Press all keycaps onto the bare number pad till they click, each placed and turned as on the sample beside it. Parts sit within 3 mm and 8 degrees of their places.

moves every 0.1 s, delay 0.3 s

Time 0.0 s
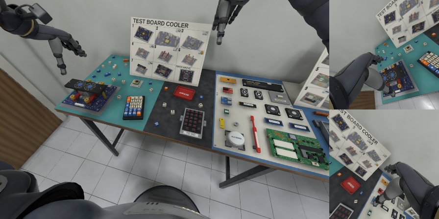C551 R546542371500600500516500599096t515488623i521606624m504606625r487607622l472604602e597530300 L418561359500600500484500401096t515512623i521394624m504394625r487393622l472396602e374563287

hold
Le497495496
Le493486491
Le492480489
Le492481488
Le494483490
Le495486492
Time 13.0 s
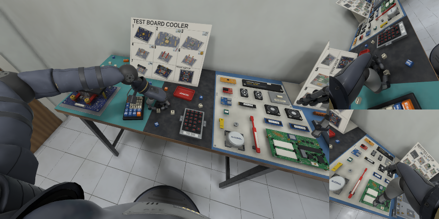C551 R606573306500600500533500594096t515488623i521606624m504606625r487607622l472604602e638547215 L494618348500600500400500493009t518470607i518436608m506456574r490460566l479461560e399556316

Lt500501499i500502498r500500499l500500499
Lt500498498i500503497m500500497r500500497l500500497
L500499500l501500497
L500494500t501496498i501504498m500500497r500500497
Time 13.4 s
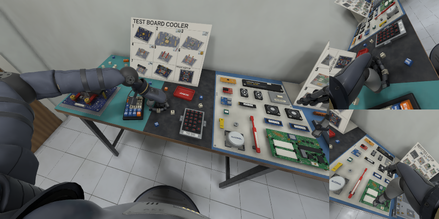C551 R606573306500600500533500594096t515488623i521606624m504606625r487607622l472604602e638547216 L494619348500600500400500494005t518468607i519441609m506456574r490460566l479461560e399556317

L501486499i501505498m500500497r500500497l501499498
L505475498500503500500m500500497l500500498
L511468496500506500500m500500497r500500497l500500498
L528472490500509500500t499497499m500500497r500500497l500500498
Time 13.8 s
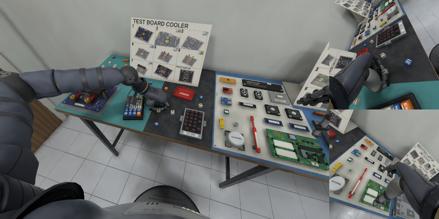C551 R606573306500600500533500594096t515488623i521606624m504606625r487607622l472604602e638547215 L494618348500600500400500494005t518468606i518440608m507456571r490460563l479461557e399556316

L545480483500512500500e535490521
L555491480500513500500m500499498r500499498l500499498
L556500480500513500500
L549508482500511500500
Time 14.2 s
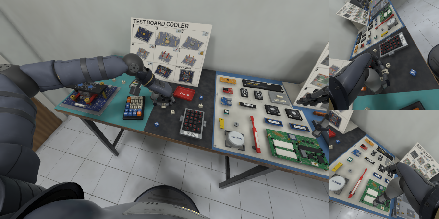C551 R606573306500600500533500594096t515488623i521606624m504606625r487607622l472604602e638547216 L503606344500600500400500504005t518468607i518440608m507456567r490460559l479460554e403552319

L539512485500509500500t500497498m500500499r500498499
L527512489500507499500e528505507
Re500499500 L517510493500505499500e517504504
L508506497
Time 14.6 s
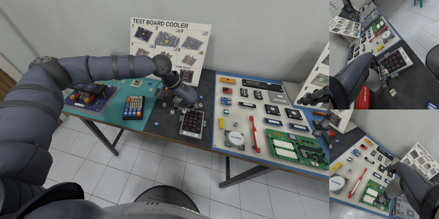C551 R606573306500600500533500594096t515488623i521606624m504606625r487607622l472604602e638547216 L524607336499600500402499522005t518468607i518440608m507455565r490459558l478459552e422552328

hold
hold
hold
hold
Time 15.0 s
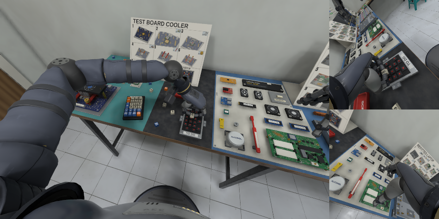C551 R606573306500600500533500594096t515488623i521606624m504606625r487607622l472604602e638547216 L531610334500600500404500528005t518468607i518440608m507456564r490458557l478459552e431554330

L500504501
L500508502
L499508501
L499506501
L500504500
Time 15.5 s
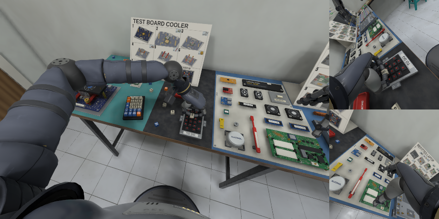C551 R606573306500600500533500594096t515488623i521606624m504606625r487607622l472604602e638547216 L531611334500600500404500528005t518468607i518440608m507456564r490458557l478459552e431555330

Lt500498499i501504499
Lt500499500i500501500
Lt500501500i500499500
Lt500502500i499498499
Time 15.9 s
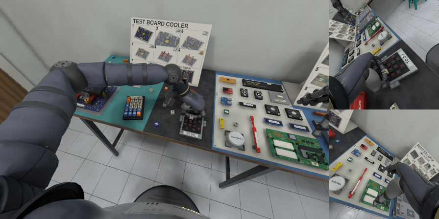C551 R606573306500600500533500594096t515488623i521606624m504606625r487607622l472604602e638547215 L531614334500600500404500528005t518468606i518440608m507456564r490458557l478459552e431557330

Lt500502500
Li500499500
L500499500t500503500i500495500m500501504r500502502l500501502
L500494500t499510502i499488500m500500506r500501504l500501504
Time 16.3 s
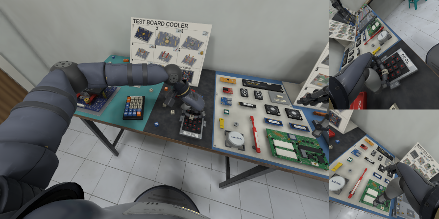C551 R606573306500600500533500594096t515488623i521606624m504606625r487607622l472604602e638547215 L531614334500600500404500528006t518469607i518439608m507456564r490458557l478459552e431557330

L497489501501500501500t499510501m500500506l500501503
L487488504503500508500t499506500m500500505r500500502
L478491507504500515500t499502498m500501504r500500502l501500502
L483495506503500512500
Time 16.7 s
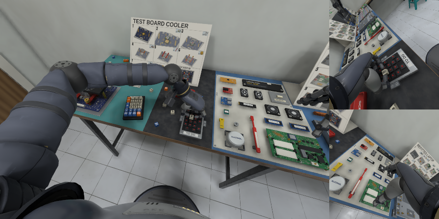C551 R606573306500600500533500594096t515488623i521606624m504606625r487607622l472604602e638547215 L531613334500600500404500528014t518473607i518433608m507456568r490459559l478460554e431556330

Lr500500502
Lr500500502l500500502
hold
Lr500500502
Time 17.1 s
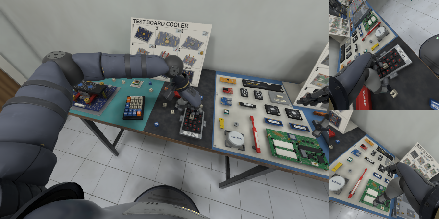C551 R606573306500600500533500594096t515488623i521606624m504606625r487607622l472604602e638547216 L524609337486599505405485527023t516480606i517426608m507457574r490459562l479461557e432549330

Ll500500501
Lr500501501
Lr500501501
hold
L499504499
L499509499499500500500
L499512500
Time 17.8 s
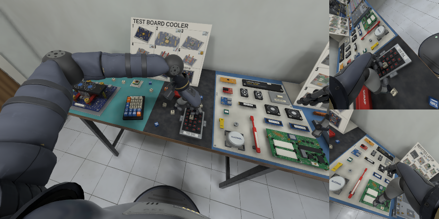C551 R606573306500600500533500594096t515488623i521606624m504606625r487607622l472604602e638547215 L524609337485599505405484527023t516480606i517426608m507457574r490460566l478461559e432549330

L499512500e500502500
L497515501i499499501
L496517501
L496517501i499497504
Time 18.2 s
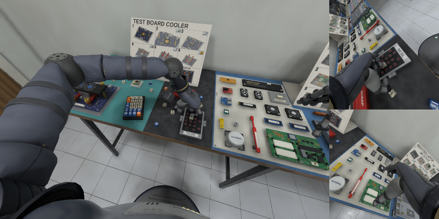C551 R606573306500600501533499594096t515488623i521606624m504606625r487607622l472604602e638547216 L524612337486599504405485527023t516480606i517428606m507457574r490460566l478461559e432551330

Li498496506
Li498495507
Li498494508
L495513501i498493509
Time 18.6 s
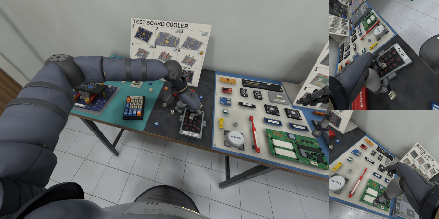C551 R606573306500600501533499594096t515488623i521606624m504606625r487607622l472604602e638547216 L525613337488599504405487527021t516480606i518430603m507457574r490460566l478461559e431552331

L495502501i497492509
L499491502500499502500t501496500i499499506
L512486504499495494500t501495500i500504501
L525483508497491487500i501507498
L529486518498484490500t501497501i501505498
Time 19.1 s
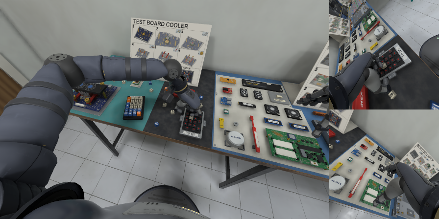C551 R606573306500600501533499594096t515488623i521606624m504606625r487607622l472604602e638547216 L524612337487599504405487527022t516480606i517428607m507457574r490460566l478461559e431551331

L528490530500478496500t500498500e521489504
L528498536501475499500t500498500
L526506535500476500500t500501500i500501500
L520510526500481500500t500500499i501503498m500500499r500500499l501500499
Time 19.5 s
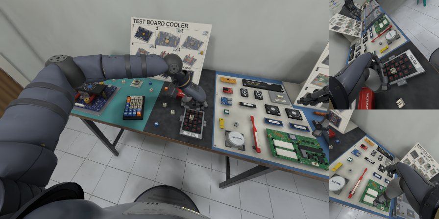C551 R606572306500600500533500594096t515488623i521606624m504606625r487607622l472604602e638547216 L533606340499600499401499514015t517475606i517433608m507457574r490460566l478461559e433552330

L512510517501487500500t500499500i500500499m500499500r499500500l501500500
L505507508501493500500t500498500i500499500
Lr500500501
hold
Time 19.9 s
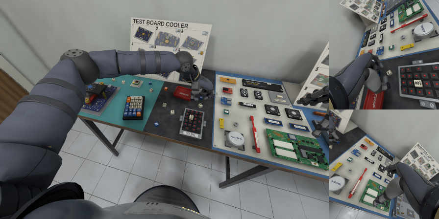C551 R606573306500600500533500594096t515488623i521606624m504606625r487607622l472604602e638547215 L544607354500600499402500481013t517474606i518435608m507457574r490460566l479461559e443549331

hold
hold
L501508499
L502516497501499500500
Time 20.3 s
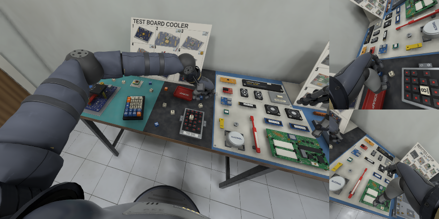C551 R606573306500600500533500594096t515488623i521606624m504606625r487607622l472604602e638547215 L545609356500600500403500475012t517472606i518434608m507456574r490460566l479461559e445549331

L501521497e503507500
L501520498t500496500i500504500e504507500
L500516499t500495500i500505500e503507500
L500510500
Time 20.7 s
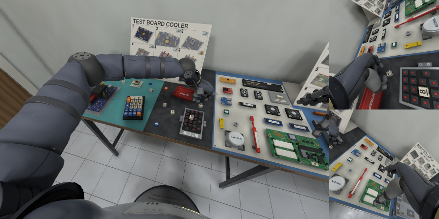C551 R606573306500600500533500594096t515488623i521606624m504606625r487607622l472604602e638547215 L546614355500600500403500474012t517472606i518434608m507456574r490460566l479461559e446551331

L500504501i500505500
Li500505500
Lt500503500i500501500
Lt501500499i501501499m500500499r500500499l500500499
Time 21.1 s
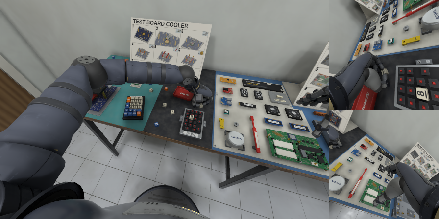C551 R606573306500600500533500594096t515488623i521606624m504606625r487607622l472604602e638547215 L546620355500600501403500474006t517468606i518438608m507456574r490460566l479461559e447554331

L499499500t501497498i501502498m500500497r500500497l500500497
L499493500t500497498
L500487500500501500500t500497499i500504498m500500497r500500497
L500482499500508500500i500505498m500500497r500500497l500500498
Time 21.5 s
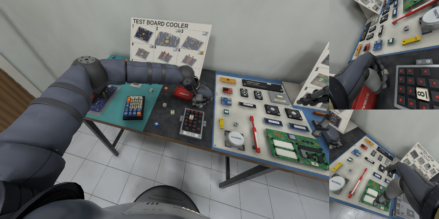C551 R606573306500600500533500594096t515488623i521606624m504606625r487607622l472604602e638547215 L546620355500600501403500474006t518469606i519440608m507456573r490460566l479461559e447554331

L499480498500517500500m500500497r500500497l501499498
L496480496499527500500m500500497r500500497l501499498
L493481492499534500500m500500497r500499497l500499498
L490483487500537500500
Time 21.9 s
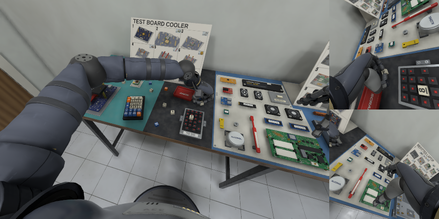C551 R606573306500600500533500594096t515488623i521606624m504606625r487607622l472604602e638547216 L546614355500600501402500482005t518468606i518440608m507456569r490460562l479460556e446552331

L488488484500538500500m500500498l500499498e507504499
L486493482500538500500e509504499
L486496481500538500500r499499499e512504499
L485500481500538500500e514503499
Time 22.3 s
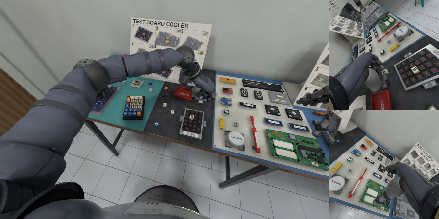C551 R606573306500600500533500594096t515488623i521606624m504606625r487607622l472604602e638547215 L542606351500600500405500531005t518468606i518440608m507456566r490459559l479459553e447556331

L485501482500538500500e516501499
L485503481500538501500e516500498
L485505481500538501500e517501498
L485507482500538501500e515501497
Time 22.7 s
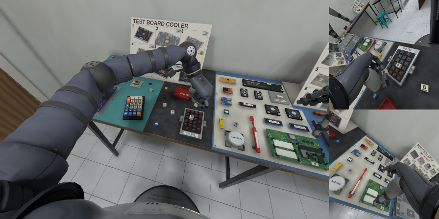C551 R606573306500600500533500594096t515488623i521606624m504606625r487607622l472604602e638547215 L536605343501600500436501577005t518468606i518440608m507456565r490459558l479458552e452557331

L486508483500536501500e514502497
L488509485500532501500e514501498
L491509487500528500500
L493507491500521500500
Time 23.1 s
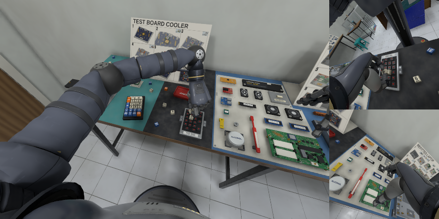C551 R606573306500600500533500594096t515488623i521606624m504606625r487607622l472604602e638547215 L530607335501600499487501599005t518468606i518440608m507456565r490459558l479458552e458558330

L495505494500514501500e505496499
hold
hold
L500500500500500500500
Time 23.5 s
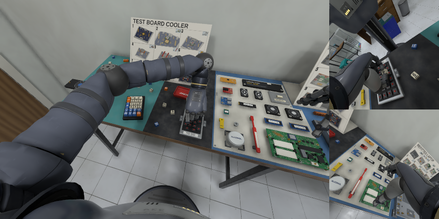C551 R606573306500600500533500594096t515488623i521606624m504606625r487607622l472604602e638547215 L526610330501600499524501597005t518468606i518440608m507456565r490459558l478458552e462559329

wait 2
L499505501501501500500
L499509501501502500500
L500509500501502500500
L500506500
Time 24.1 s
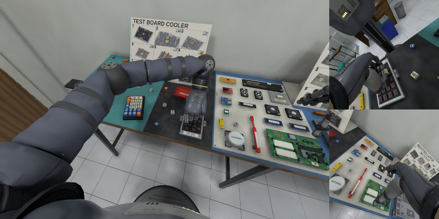C551 R606573306500600500533500594096t515488623i521606624m504606625r487607622l472604602e638547216 L526610330500600499527501596005t518468606i518440608m507456565r490459558l478458552e463557329

L500504500
Lt499498499i501504499r500499500
L500501500t500499500i500501500
L500500500t500501500i500499500r500501500
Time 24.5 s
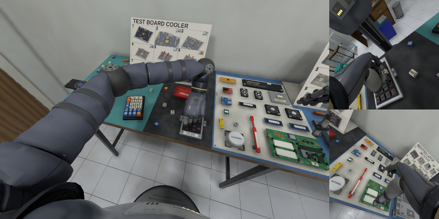C551 R606573306500600500533500594096t515488623i521606624m504606625r487607622l472604602e638547215 L525614330500600501530499596005t518468606i518440608m507456565r490459558l478458552e463559329

L500494500t500503500i499498499r500501500
L500489502501500499500t500504500i499496499
L504488513508500497500t500505500i499495500
L508491522514500496500t499510501i499489500m500501504r500500502l500500502
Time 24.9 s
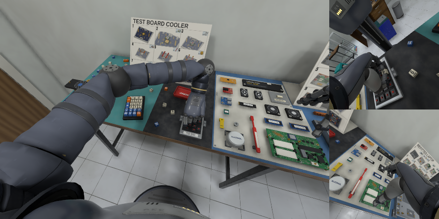C551 R606573306500600500533500594096t515488623i521606624m504606625r487607622l472604602e638547215 L526614330500600501530499596006t518468606i518439608m507456565r490459558l479458552e463559329

L506495516511500497500t499508501i499491500m500500506r500502503l500500503e501487501
L502498506t499505500m500500506r500501506l500501504
L500499501501500499500m500500505l501502505
Ll501502503
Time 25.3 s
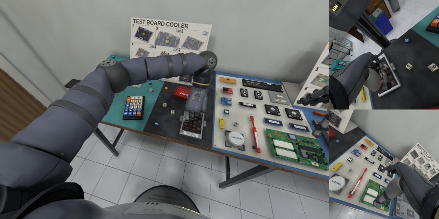C551 R606573306500600500533500594096t515488623i521606624m504606625r487607622l472604602e638547216 L528610336504599513529486595019t517477607i517430608m507457567r490459559l478459553e463555329

Lm499500502r500500502l500501503
Lr500500502
Lm500500501l500500501
hold
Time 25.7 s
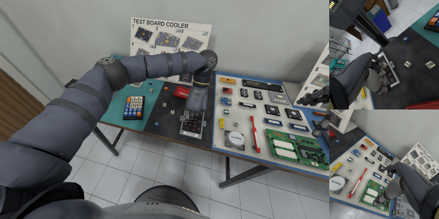C551 R606573306500600500533500594096t515488623i521606624m504606625r487607622l472604602e638547215 L528609337505599515529484594023t517480607i517427608m506457573r490460565l479461559e463554329

L500501499
L499503497
L499505495
L499506497
L500505499
L500503500
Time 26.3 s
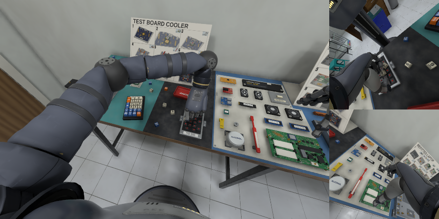C551 R606573306500600500533500594096t515488623i521606624m504606625r487607622l472604602e638547215 L528610336505599515529484594023t517480607i517427608m506457574r490460566l479461559e463554329

L500502500500501500500
L501502500500507500500
L502502499500513500500
L503501499500516501500i500498502
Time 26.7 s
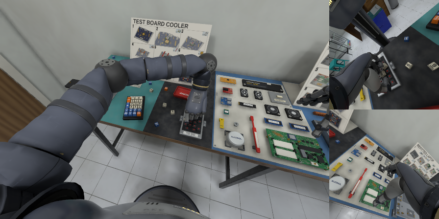C551 R606573306500600500533500594096t515488623i521606624m504606625r487607622l472604602e638547216 L528612336505599515529484594023t517480607i517428607m506457574r490460566l479461559e462555330

L503501499500516500500i499498502
L501501499500511500500
hold
L500499500i499498501
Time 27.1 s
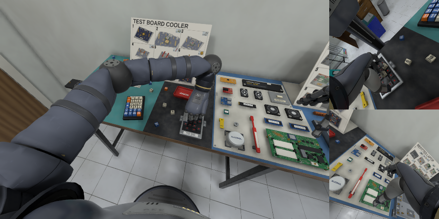C551 R606573306500600500533500594096t515488623i521606624m504606625r487607622l472604602e638547216 L529612335507599513546485587023t517480607i517428607m506457574r490460566l479461559e466555329

L500496501501498500500
L499495504501486500500i500498501e494496502
L497496507500476500500i500500499e488498503
L497498506500481500500i500501499
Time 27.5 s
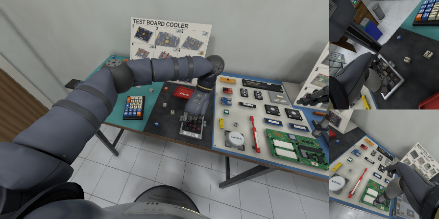C551 R606573306500600500533500594096t515488623i521606624m504606625r487607622l472604602e638547215 L529611335508599513552485584023t517480607i516426608m506457574r490460566l479461559e467555328

hold
hold
hold
hold
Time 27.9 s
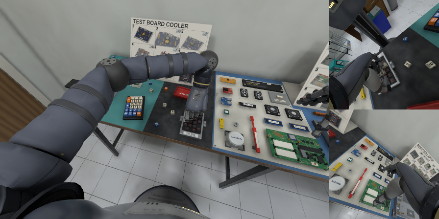C551 R606573306500600500533500594096t515488623i521606624m504606625r487607622l472604602e638547215 L528610337504599515529485594023t517480607i516426608m506457574r490460566l479461559e464554329

hold
L498501497500500499500
L498503495
L499505497
